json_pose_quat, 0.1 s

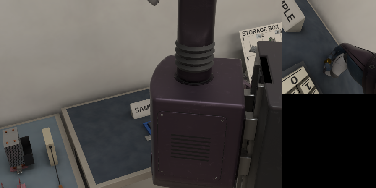R 116 -683 4, 3 -2 -100, 84 -55 4, 5, tips 15 25 90, 15 49 92, 5 36 60, -8 34 53, -18 33 48. Base. Camera 16 530 758, 20 -83 -52, -98 -21 -4
{"arm": {"position": [0.116, -0.683, 0.004], "rotation": [0.017, 0.879, 0.476, 0.009], "gripper": 0.005, "thumb": [0.015, 0.025, 0.090], "index": [0.015, 0.049, 0.092], "middle": [0.005, 0.036, 0.060], "ring": [-0.008, 0.034, 0.053], "little": [-0.018, 0.033, 0.048]}, "base": [0.000, 0.000, 0.000]}

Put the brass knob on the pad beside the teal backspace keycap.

{"arm": {"position": [0.117, -0.683, 0.004], "gripper": 0.000, "thumb": [0.015, 0.028, 0.089], "index": [0.015, 0.047, 0.090], "middle": [0.005, 0.036, 0.057], "ring": [-0.008, 0.034, 0.052], "little": [-0.018, 0.033, 0.046]}}
